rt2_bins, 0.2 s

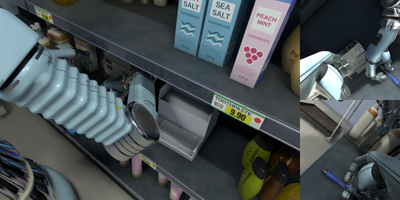R 515 -9 426, 0 -6 -100, 3 100 -6, 22, tips 16 69 128, 26 107 126, 7 108 127, -10 63 72, -21 60 63. L 434 86 555, 0 0 -100, -100 0 0, 108, tips 16 -23 126, 25 -155 127, 6 -155 127, -11 -156 122, -28 -156 103. Camera 100 -531 1041, 57 46 -68, 64 -77 3

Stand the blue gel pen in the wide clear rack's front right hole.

0 128 128 128 128 128 128 225 128 132 127 128 123 128 128 123 128 128 128 128 128 128 128 128 128 128 128 128 128 0 128 128 128 128 128 128 128 128 128 128 128 128 128 128 128
